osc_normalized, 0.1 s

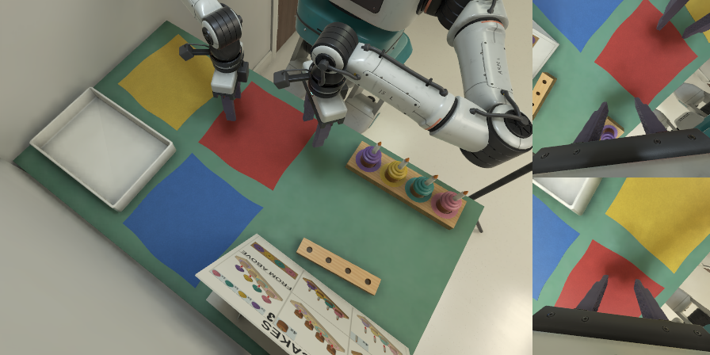R 419 -94 848, 0 0 -100, -86 -51 0, 61. L 379 128 915, 0 1 -100, -57 -82 0, 62. Base. Camera 749 289 1590, -28 -23 -93, -64 77 0

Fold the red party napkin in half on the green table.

[-0.008, 0.007, -0.025, 0.000, 0.000, -0.076, 0.05, 0.012, -0.038, -0.046, 0.002, 0.009, -0.118, 0.03, 0.000, 0.000, 0.000]
